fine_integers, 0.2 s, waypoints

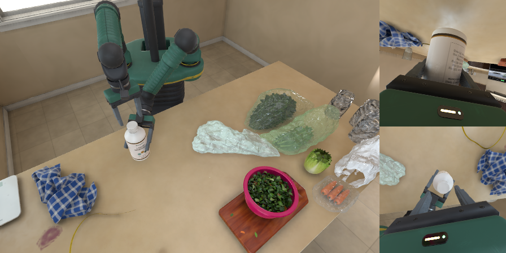R 568 -77 295, 0 0 -100, 54 -84 0, 70. L 589 -81 131, 90 -19 -38, 21 98 0, 84. Base. Camera 1144 103 875, -66 6 -75, 9 100 0
56836,-7680,29523,30108,8876,38,7000,58874,-8090,13073,2108,19525,-1343,8358,0,0,0

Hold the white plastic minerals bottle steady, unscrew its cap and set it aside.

56842,-7700,29512,30102,8874,43,7000,58498,-8114,13113,2077,19500,-1350,7353,-4,12,-1
